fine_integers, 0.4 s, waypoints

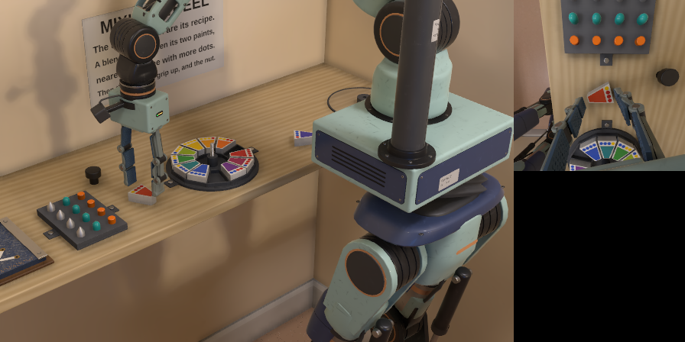R 385 323 49, 1 1 -100, 96 26 1, 56. Base. Camera -773 1053 861, 65 -57 -51, -66 -75 1
38461,32265,4855,19074,24952,142,5638,0,0,0

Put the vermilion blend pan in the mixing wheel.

38509,32248,3656,19069,24953,160,5638,-7,-4,-1
